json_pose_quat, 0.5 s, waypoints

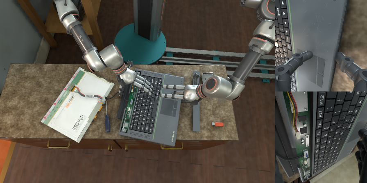R 553 295 704, 13 59 -80, -42 76 50, 126, tips 0 -92 136, 23 74 147, 0 74 146, -23 74 146. L 474 482 689, 15 -47 -87, -26 83 -50, 40, tips 0 35 146, 23 -102 130, 0 -23 147, -23 -101 130. Base. Camera 840 472 1568, -32 -19 -93, -50 87 -1
{"right": {"position": [0.553, 0.295, 0.704], "rotation": [0.126, -0.186, 0.929, 0.293], "gripper": 0.126, "thumb": [0.000, -0.092, 0.136], "index": [0.023, 0.074, 0.147], "middle": [0.000, 0.074, 0.146], "ring": [-0.023, 0.074, 0.146]}, "left": {"position": [0.474, 0.482, 0.689], "rotation": [0.040, -0.147, 0.955, -0.253], "gripper": 0.040, "thumb": [0.000, 0.035, 0.146], "index": [0.023, -0.102, 0.130], "middle": [0.000, -0.023, 0.147], "ring": [-0.023, -0.101, 0.130]}, "base": [0.000, 0.000, 0.000]}

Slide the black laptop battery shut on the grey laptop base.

{"right": {"position": [0.549, 0.304, 0.704], "rotation": [0.123, -0.191, 0.923, 0.310], "gripper": 0.125, "thumb": [0.000, -0.049, 0.152], "ring": [-0.023, 0.074, 0.147]}, "left": {"position": [0.477, 0.473, 0.686], "rotation": [0.040, -0.144, 0.953, -0.264], "gripper": 0.022, "thumb": [0.000, 0.008, 0.141], "index": [0.023, -0.103, 0.129], "ring": [-0.023, -0.103, 0.129]}}
